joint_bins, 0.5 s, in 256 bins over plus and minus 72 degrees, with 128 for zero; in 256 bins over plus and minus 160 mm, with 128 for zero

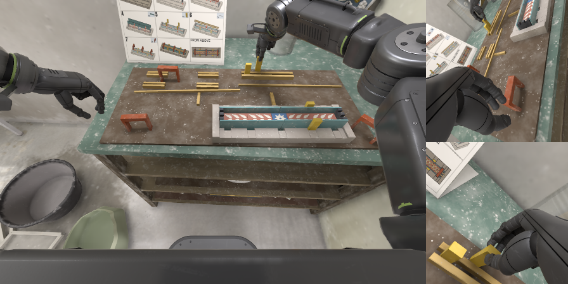R joints 99 20 -108 51 83 -53 39, 735 -169 824, 0 0 -100, 100 -4 0, 7, tips 13 30 104, 20 49 105, 5 49 105, -8 34 52, -17 33 47. L joints 128 87 -114 126 104 -63 -7, 412 281 881, 0 0 -100, -70 71 0, 15, tips 12 -25 105, 20 -53 106, 5 -53 105, -9 -34 55, -18 -33 50. Torso joints 526. Base. Head 0 56. Camera 125 1 1184, 56 0 -83, 0 -100 0

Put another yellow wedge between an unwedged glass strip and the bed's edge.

144 149 124 188 115 115 165 0 128 128 128 128 128 128 128 128 128 128 128 127 128 128 126 128 128 128 128 128 128 128 48 128 128 128 128 128 128 128 128 128 128 128 128 128 128 128 128 128 128 128 128 128
